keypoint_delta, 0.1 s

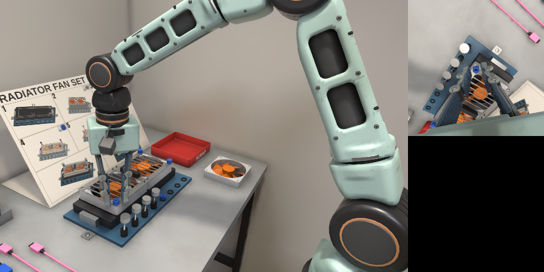R -162 415 547, 0 100 0, -91 0 -41, 25. Base. Camera 505, 4 42 91, 100 -9 0

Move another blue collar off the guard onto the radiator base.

R500500500485500494515500506
